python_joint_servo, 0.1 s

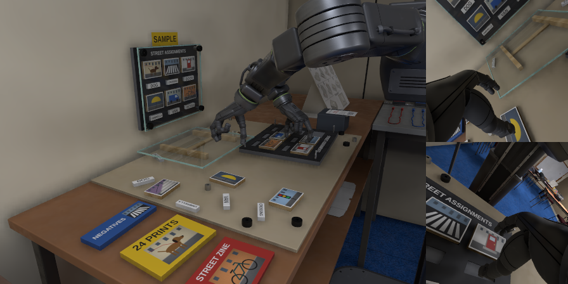R joints 88 8 -114 89 128 -70 -104, 352 37 68, 0 0 -100, -98 18 0, 65, tips 13 1 104, 20 78 105, 5 79 105, -8 33 55, -18 33 50. L joints 109 76 -129 127 44 -54 73, 461 299 120, 0 -1 -100, -100 -6 0, 63, tips 12 -2 105, 20 -77 106, 5 -77 105, -8 -34 55, -18 -33 50. Torso joints 724. Base. Camera 59 1018 394, 51 -80 -32, -85 -53 -2
right.servo_j([1.542, 0.145, -1.982, 1.549, 2.239, -1.226, -1.810])
right.gripper.move(0.065)
right.move_thumb(0.013, 0.001, 0.104)
right.move_index(0.020, 0.078, 0.105)
right.move_middle(0.005, 0.079, 0.105)
right.move_ring(-0.008, 0.033, 0.055)
right.move_little(-0.018, 0.033, 0.050)
left.servo_j([1.897, 1.319, -2.247, 2.219, 0.763, -0.938, 1.271])
left.gripper.move(0.063)
left.move_thumb(0.012, -0.002, 0.105)
left.move_index(0.020, -0.077, 0.106)
left.move_middle(0.005, -0.077, 0.105)
left.move_ring(-0.008, -0.034, 0.055)
left.move_little(-0.018, -0.033, 0.050)
torso.move(0.724)
base.move(0.000, 0.000, 0.000)

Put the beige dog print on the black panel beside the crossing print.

right.servo_j([1.552, 0.269, -1.972, 1.542, 2.279, -1.087, -1.626])
right.move_thumb(0.013, 0.000, 0.104)
right.move_index(0.020, 0.077, 0.105)
right.move_middle(0.005, 0.078, 0.105)
right.move_ring(-0.008, 0.033, 0.056)
right.move_little(-0.017, 0.033, 0.050)
left.servo_j([1.901, 1.321, -2.246, 2.220, 0.768, -0.940, 1.267])
left.move_index(0.020, -0.078, 0.106)
left.move_little(-0.018, -0.033, 0.049)
torso.move(0.723)
